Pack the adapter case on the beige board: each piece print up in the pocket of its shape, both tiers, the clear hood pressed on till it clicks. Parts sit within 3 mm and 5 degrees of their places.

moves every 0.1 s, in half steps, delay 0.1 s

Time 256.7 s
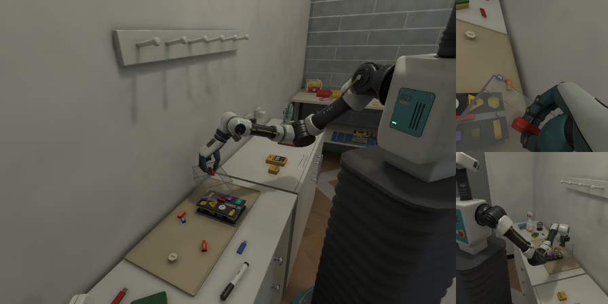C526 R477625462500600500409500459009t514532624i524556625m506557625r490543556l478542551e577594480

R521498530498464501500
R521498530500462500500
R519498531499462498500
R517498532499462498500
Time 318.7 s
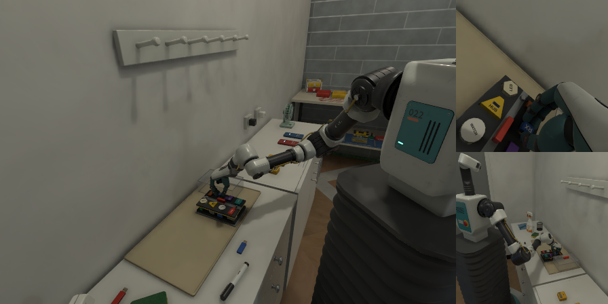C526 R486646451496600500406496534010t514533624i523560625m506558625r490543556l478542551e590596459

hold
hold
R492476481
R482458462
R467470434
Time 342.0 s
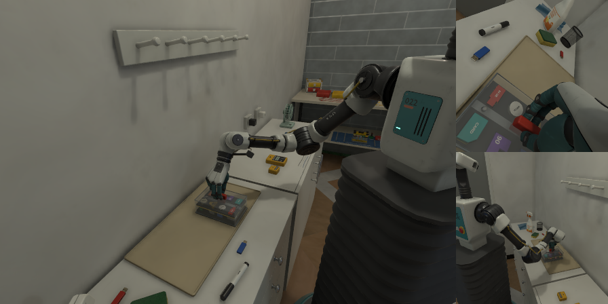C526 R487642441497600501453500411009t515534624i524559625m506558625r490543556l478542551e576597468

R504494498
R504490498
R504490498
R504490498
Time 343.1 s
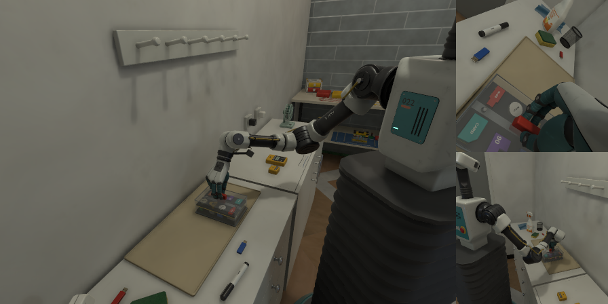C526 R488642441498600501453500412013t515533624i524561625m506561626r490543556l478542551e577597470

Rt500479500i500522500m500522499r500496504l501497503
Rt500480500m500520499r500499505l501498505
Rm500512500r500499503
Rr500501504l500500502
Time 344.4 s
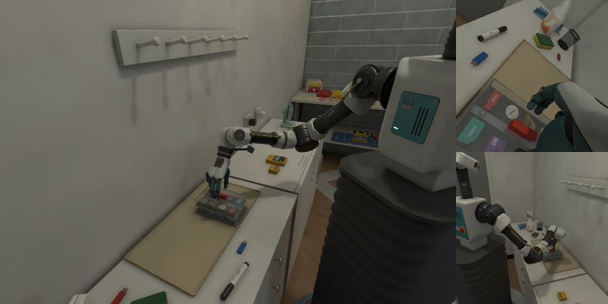C526 R488635441497600501453500412060t515509624i524584625m507584625r490540566l478539559e577596471

R566438465
R576448458
R563462464
R533480480
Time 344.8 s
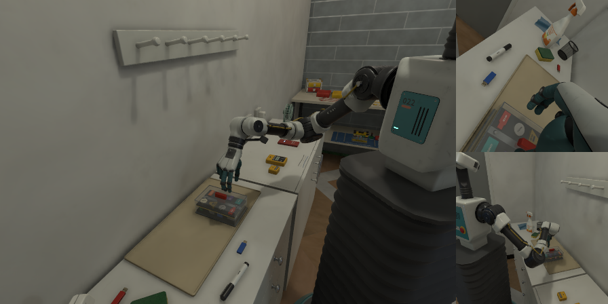C526 R501624434497600501453500412060t515509624i524584625m507584625r490540566l478539559e584591482

hold
hold
hold
hold
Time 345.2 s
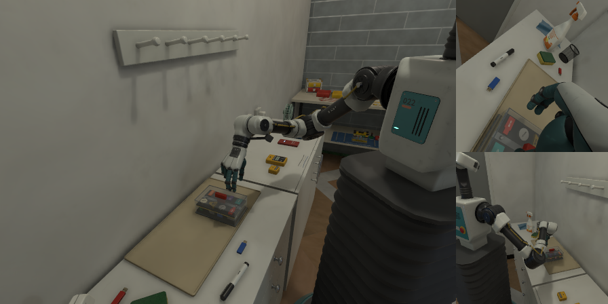C526 R503623433497600501453500412060t515509624i524584625m507584625r490540566l478539559e586589485

hold
hold
R499498498
hold
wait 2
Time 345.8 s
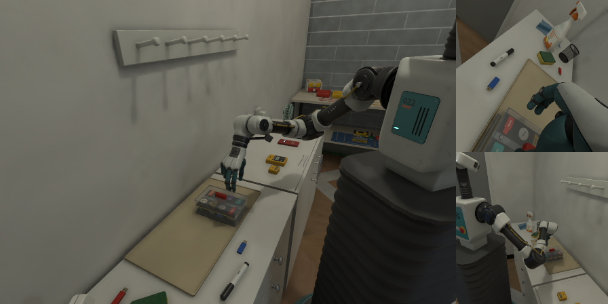C526 R503623433498600501453500412060t515509624i524584625m507584625r490540566l478539559e586589484

hold
hold
hold
hold
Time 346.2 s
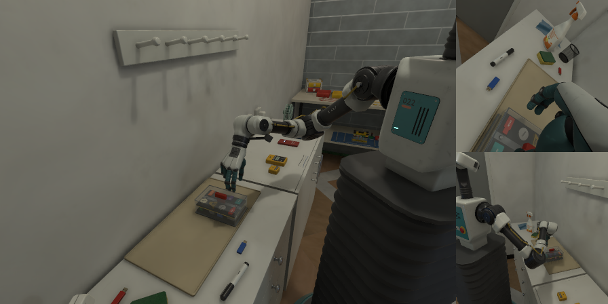C526 R503623433498600501453500412060t515509624i524584625m507584625r490540566l478539559e586589484

hold
hold
hold
hold
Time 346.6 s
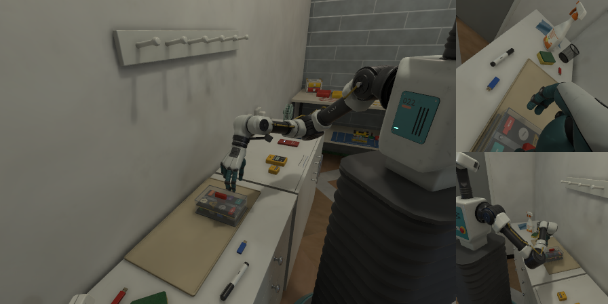C526 R503623433498600501453500412060t515509624i524584625m507584625r490540566l478539559e586589484

done
